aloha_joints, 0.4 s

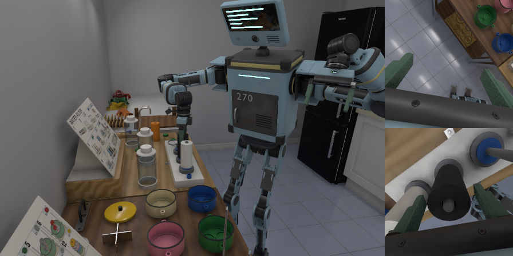R joints 87 52 -87 117 -102 87 -55, 398 -234 175, 0 -1 -100, -87 -50 0, 78. L joints 80 71 -27 122 -93 110 -138, 396 392 456, 44 -1 -90, 0 -100 1, 110. Torso joints 501. Base. Camera 1313 535 654, -75 -58 -33, -62 79 1
[1.390, 1.247, -0.478, 2.123, -1.629, 1.924, -2.411, 1.00, 1.521, 0.911, -1.516, 2.040, -1.782, 1.516, -0.960, 0.71, 0.501, 0.000, 0.000, 0.000]

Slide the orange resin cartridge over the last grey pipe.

[1.393, 1.244, -0.479, 2.126, -1.629, 1.927, -2.407, 1.00, 1.617, 1.005, -1.430, 2.115, -1.646, 1.624, -0.988, 0.71, 0.501, 0.000, 0.000, 0.000]
